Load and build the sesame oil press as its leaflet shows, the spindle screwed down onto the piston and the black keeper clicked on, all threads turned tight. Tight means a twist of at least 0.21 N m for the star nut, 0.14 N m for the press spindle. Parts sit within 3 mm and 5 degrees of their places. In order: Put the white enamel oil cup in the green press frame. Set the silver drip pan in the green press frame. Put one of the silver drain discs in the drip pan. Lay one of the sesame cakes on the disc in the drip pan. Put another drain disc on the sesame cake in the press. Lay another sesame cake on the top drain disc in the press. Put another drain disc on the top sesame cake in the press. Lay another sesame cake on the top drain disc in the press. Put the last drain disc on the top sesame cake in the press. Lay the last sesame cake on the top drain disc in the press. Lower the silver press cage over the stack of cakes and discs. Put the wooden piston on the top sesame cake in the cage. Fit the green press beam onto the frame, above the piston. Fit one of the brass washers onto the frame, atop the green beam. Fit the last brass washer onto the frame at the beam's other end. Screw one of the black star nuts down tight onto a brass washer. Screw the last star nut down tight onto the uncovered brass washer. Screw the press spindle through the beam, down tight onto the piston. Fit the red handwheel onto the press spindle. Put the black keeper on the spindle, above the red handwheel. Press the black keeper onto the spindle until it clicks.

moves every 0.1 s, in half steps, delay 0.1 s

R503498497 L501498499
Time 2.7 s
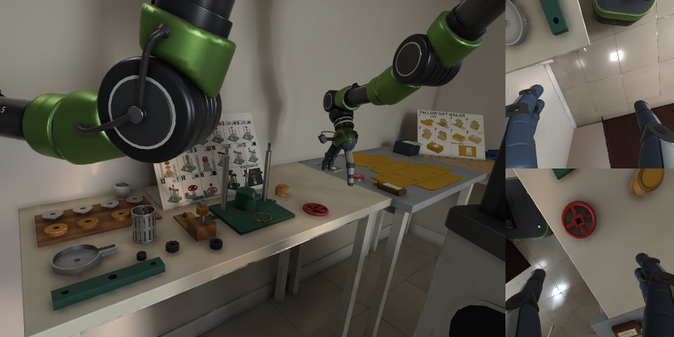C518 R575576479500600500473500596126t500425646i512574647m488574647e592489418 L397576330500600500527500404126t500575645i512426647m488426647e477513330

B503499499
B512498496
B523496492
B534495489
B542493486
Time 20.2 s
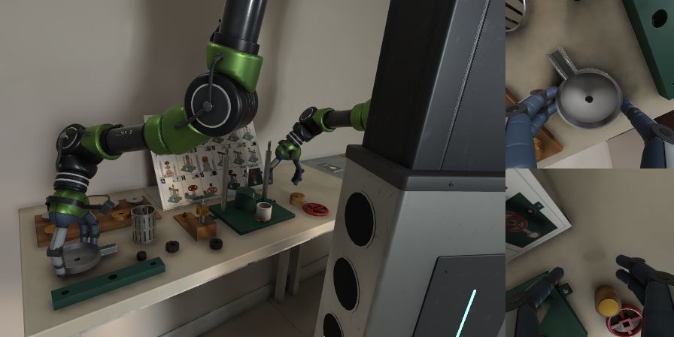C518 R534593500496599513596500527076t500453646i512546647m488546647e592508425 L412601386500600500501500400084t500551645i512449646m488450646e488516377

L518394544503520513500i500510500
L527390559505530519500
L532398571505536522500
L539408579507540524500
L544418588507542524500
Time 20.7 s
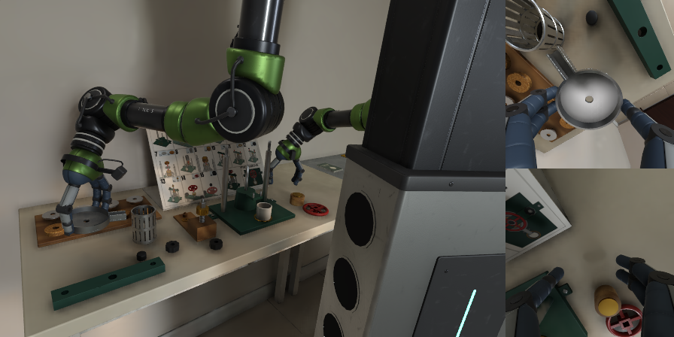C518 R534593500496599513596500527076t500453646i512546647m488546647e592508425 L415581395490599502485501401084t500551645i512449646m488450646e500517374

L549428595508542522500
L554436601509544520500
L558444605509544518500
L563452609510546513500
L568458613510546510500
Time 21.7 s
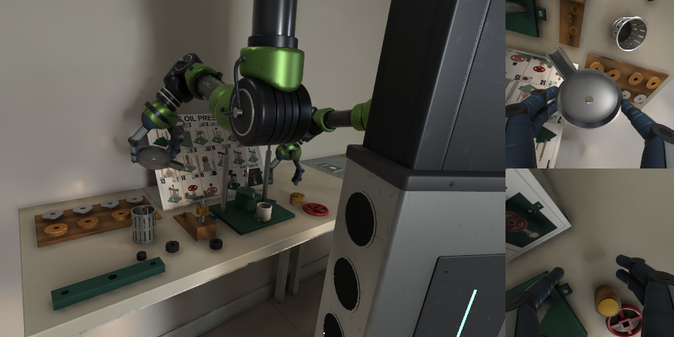C518 R534593500496599513596500527076t500453646i512546647m488546647e592508425 L439558441477594524428500430084t500551645i512449646m488450646e506516365

L591486604491546495500
L597490599488546493500
L602494590485546493500
L609498575482544490500
L615500556479544491500
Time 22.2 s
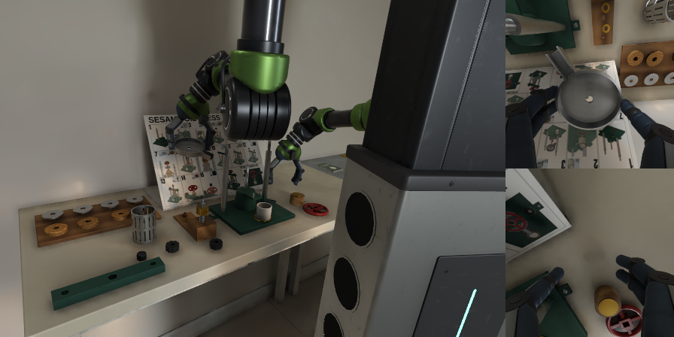C518 R534593500496599513596500527076t500453646i512546647m488546647e592508425 L459556463489597522409499458084t500551645i512449646m488450646e501517375

L620506534478542492500
L623510514477542494500
L623516493477538494500
L623522474478532495500
L607528464484524497500
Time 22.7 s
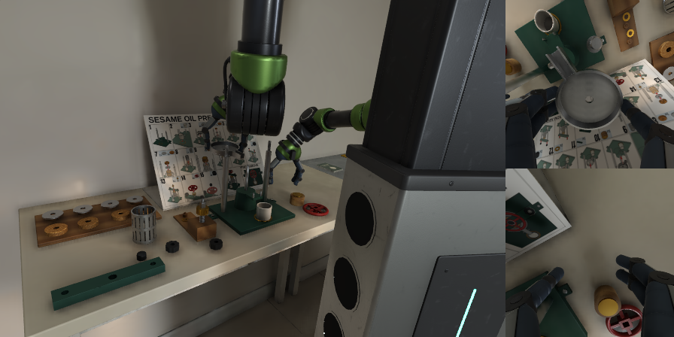C518 R534593500496599513596500527076t500453646i512546647m488546647e592509425 L482557470497600509401499486084t500551645i512449646m488450646e502516383

L581530465491514498500
L550524474496508499500
L523514485
L509506492
hold
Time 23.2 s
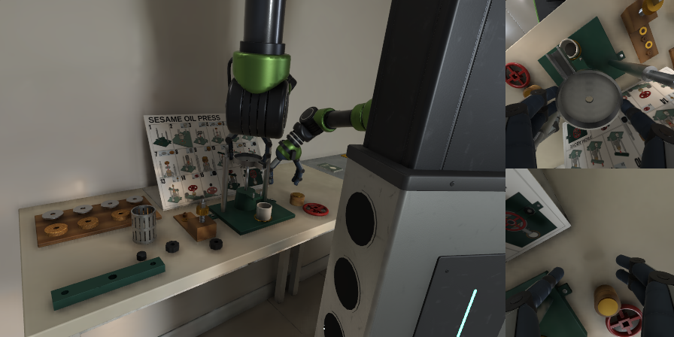C518 R534593500496599513596500527076t500453646i512546647m488546647e592509425 L500563464499600500400499500084t500551645i512449646m488450646e503516380

hold
hold
L500502500501498498500
L499508502
L499514502
L500520500
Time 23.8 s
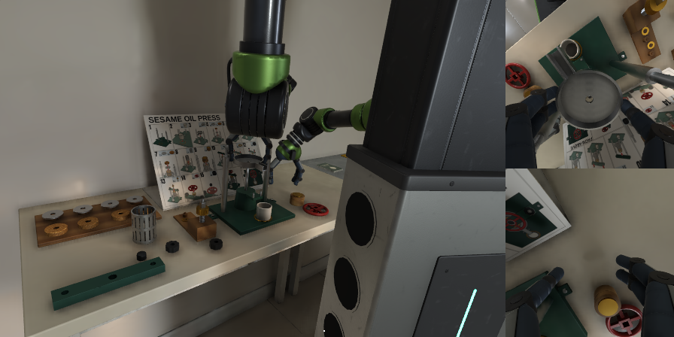C518 R534593500496599513596500527076t500453646i512546647m488546647e592508425 L500564464500600500400500499084t500551645i512449646m488450646e503516380

L501534498
L500550497
L500568497
L500578497
L501570498
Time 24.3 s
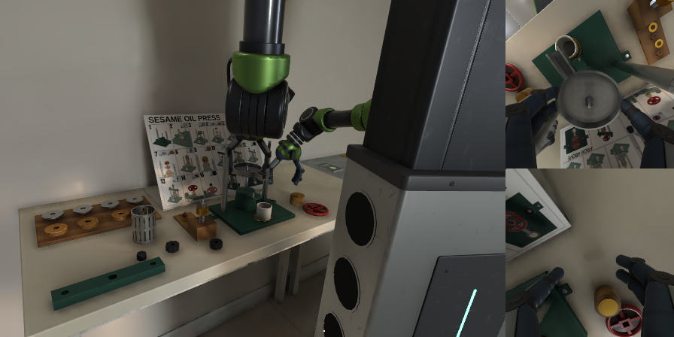C518 R534593500496599513596500527076t500453646i512546647m488546647e592508425 L500573465500600500400500499084t500551645i512449646m488450646e503516379

L501554498500500500500
L501538498
L503530497
L503518497
hold
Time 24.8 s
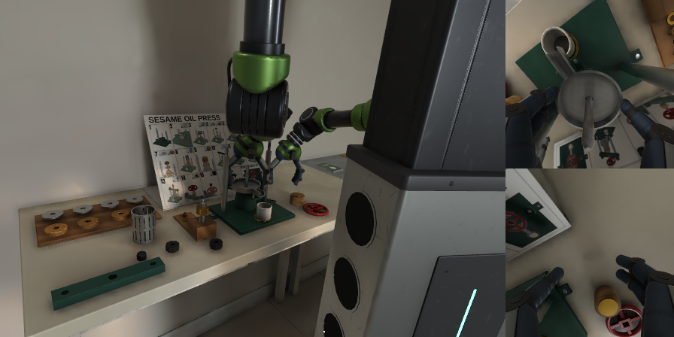C518 R534593500496599513596500527076t500453646i512546647m488546647e592508425 L500585465500600500400500499084t500551645i512449646m488450646e503516380

L501500498
hold
hold
L500500500t500495500i500505500m500505500
L501502498t500499500i500500501m500500501
Lt500501500i500498500m500498500
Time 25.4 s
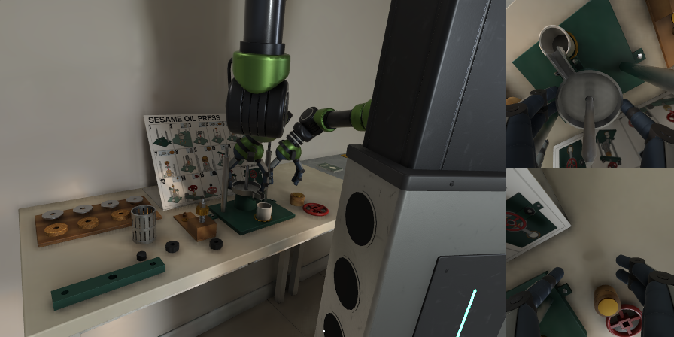C518 R534593500496599513596500527076t500453646i512546647m488546647e592508425 L500586465500600500400500499085t500552645i512449646m488450646e503516381

L500498497t500502500i500497500m500497500
L500482497t500504500i500496500m500496500
L498460496t500508500i500493500m500493500
R501498498 L487434487500502500500t500508500m500493500
L470416473497504500500t500505500
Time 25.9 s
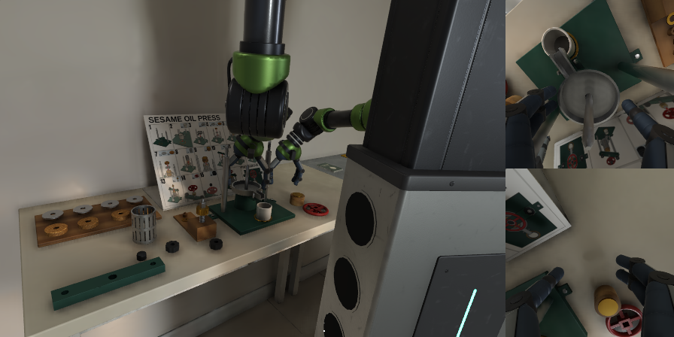C518 R534593500496599513596500527076t500453646i512546647m488546647e592508425 L500583464500600500400500499098t500558645i512443647m488443647e503516380

L449408452496508499500
L430410440493514499500i500499500
L414424429491518498500
L403438425493520496500
L395456423494520495500
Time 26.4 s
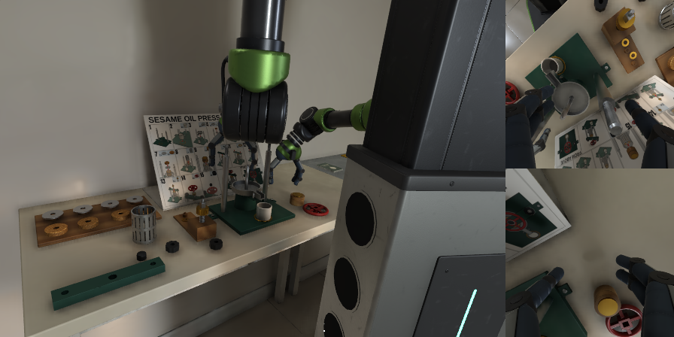C518 R534593500496599513596500527076t500453646i512546647m488546647e592508425 L487565454502600496400502508104t500561645i512440647m488440647e502517370

L389474424495520496500
L384494430497518497500
L382514436500518497500
L380532448503520497500
L378546459503520497500
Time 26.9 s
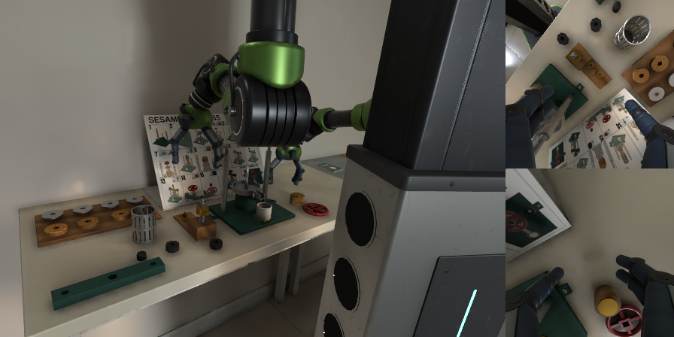C518 R534593500496599513596500527076t500453646i512546647m488546647e592508425 L463562439505600493403507522104t500561645i512440647m488440647e506515359

L379558477504520498500
L380566497504518501500
L387572518507520504500
L391572537506520505500
L400572555508520506500
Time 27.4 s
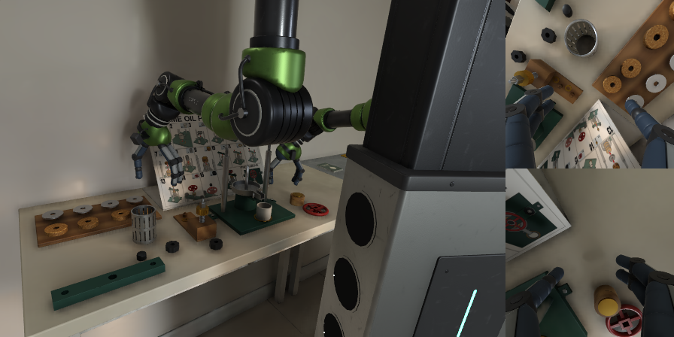C518 R534593500496599513596500527076t500453646i512546647m488546647e592508425 L438575437506600495407507536104t500561645i512440647m488440647e508516366

L407570569508518506500
L417572579508518506500
L428570581508514506500
L447562568505510507500
L468550549
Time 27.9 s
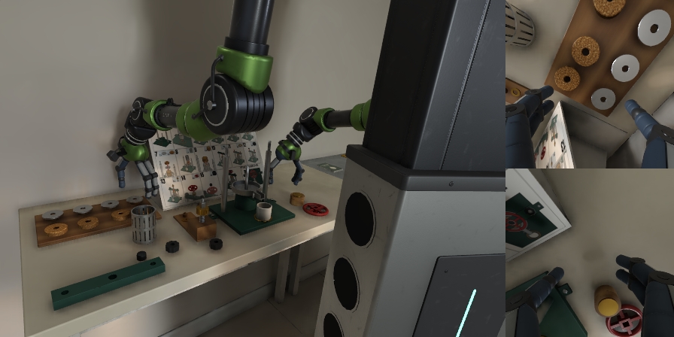C518 R534593500496599513596500527076t500453646i512546647m488546647e592508425 L419590452502600499412502548104t500561645i512440647m488440647e494516381

L487530525
hold
L502502501
hold
hold
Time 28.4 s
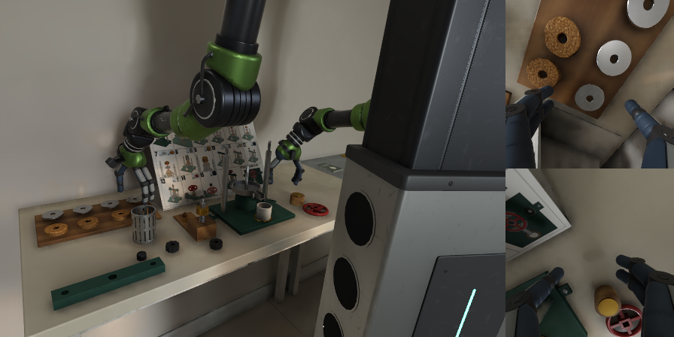C518 R534593500496599513596500527076t500453646i512546647m488546647e592509425 L416596456500600500413500549104t500561645i512440647m488440647e488514388

hold
L502508501500502500500t500491500i500508500m500508500
L502516504t500487500i500512500m500512500
L503522503t500487500i500512500m500512500
L504522501t500488500i500512500m500512500
L503516500t500487500i500512500m500512500
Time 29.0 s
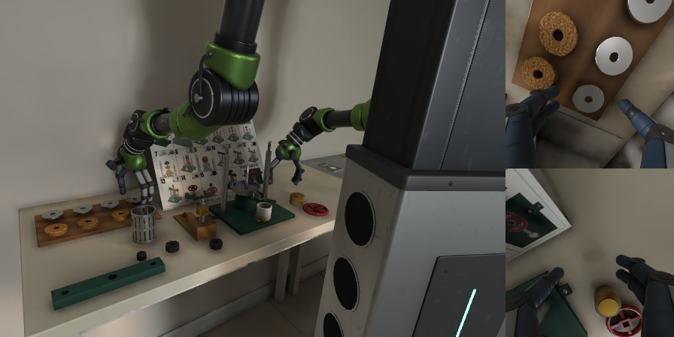C518 R534593500496599513596500527076t500453646i512546647m488546647e592508425 L416598457500600500413500550083t500550645i512450647m488450647e487514389

Lt500488500i500512500m500512500
L501500498t500488500i500512500m500512500
Lt500488500i500512500m500512500
Lt500495500i500511500m500511500
Lt500495500i500505500m500505500
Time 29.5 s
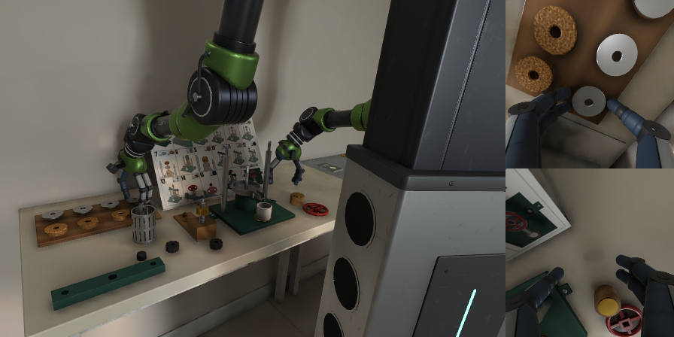C518 R534593500496599513596500527076t500453646i512546647m488546647e592508425 L416600457500600500413500550049t500532645i512466647m488466647e486514389

Lt500499500i500501500m500501500
L501494498t500495499i500502499m500501499
L503478497t500492498i500505499m500504499
L507456495t500492498i500506499m500505499
L519424487t500492498i500507499m500506499
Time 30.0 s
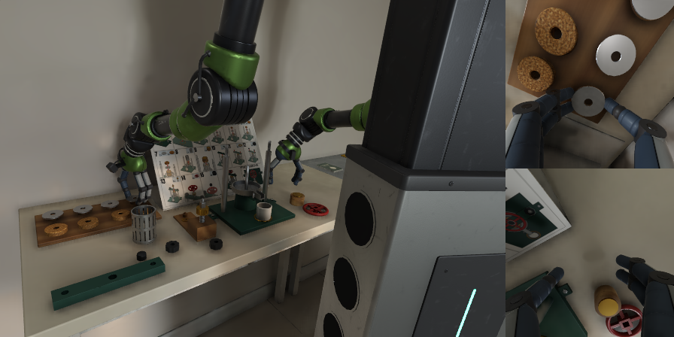C518 R534593500496599513596500527076t500453646i512546647m488546647e592509425 L416599457500600500413500550041t500528645i512470647m488471646e487514389

L532400477498500499500
L550384471497500497500
L562382468495502496500t500493499
L577386476497502495500
L586392483497500495500
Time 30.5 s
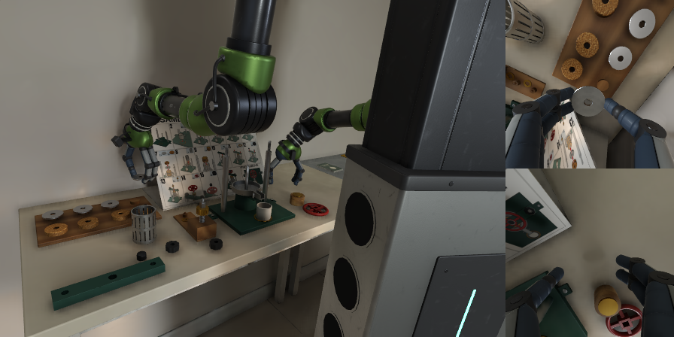C518 R534593500496599513596500527076t500453646i512546647m488546647e592509425 L424578453501600499413502550040t500528645i512470647m488471646e495516381

L599402499495500496500
L608416514
L615434533496500499500
L620450547
L622466557
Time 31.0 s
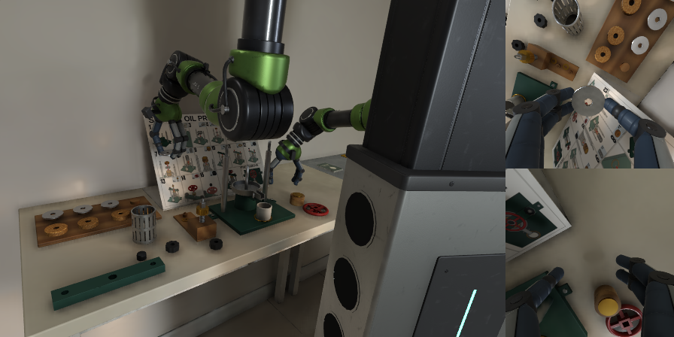C518 R534593500496599513596500527076t500453646i512546647m488546647e592508425 L445559455503600496413504550040t500528645i512470647m488471646e501517374

L625480559499500502500
L628492556502500501500
L632504547503500503500
L635512531504500501500
L636520514506500502500
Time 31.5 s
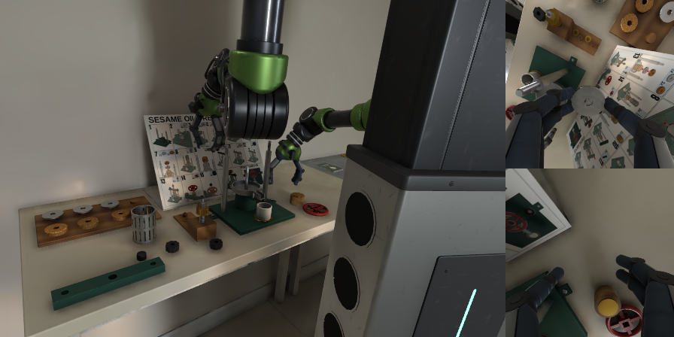C518 R534593500496599513596500527076t500453646i512546647m488546647e592508425 L472557466501600496413503550040t500528645i512470647m488471646e501517376

L633528496
L623534483506500499500
L596536478
L566534479
L536524488501500498500
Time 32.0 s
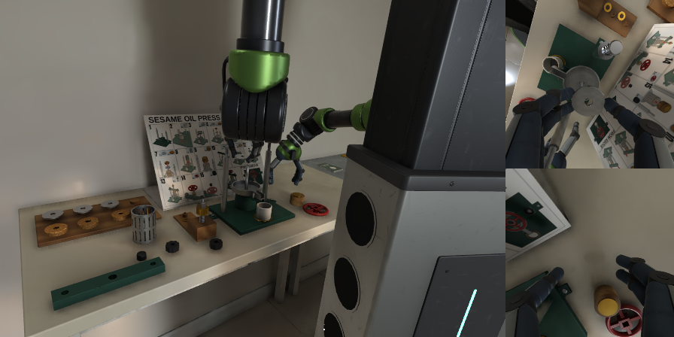C518 R534593500496599513596500527076t500453646i512546647m488546647e592509425 L497563465500600500413500550040t500528645i512470647m488471646e502517372

hold
hold
hold
hold
L501504498
L503510500
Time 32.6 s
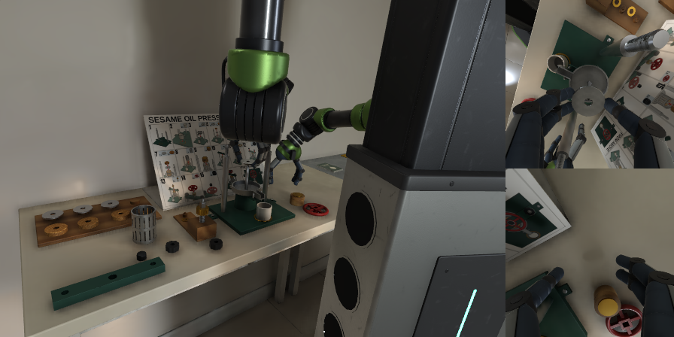C518 R534593500496599513596500527076t500453646i512546647m488546647e592508425 L500566464500600500413500550040t500528645i512470647m488471646e501517370

L503516500
L503520500
L501532498
L501546498
L501564498
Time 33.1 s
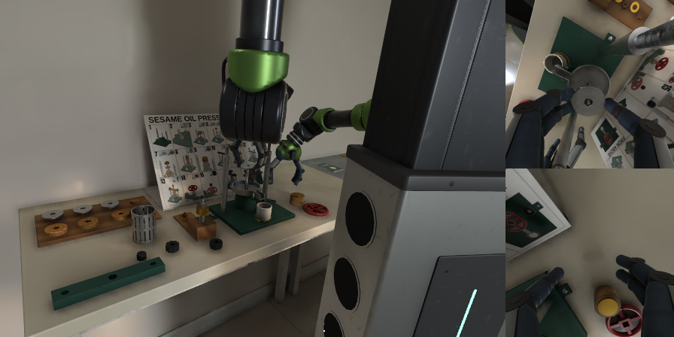C518 R534593500496599513596500527076t500453646i512546647m488546647e592508425 L500570465500600500413500550040t500528645i512470647m488471646e501517371

L501574498
L501566498
L501550498
L501526498
hold
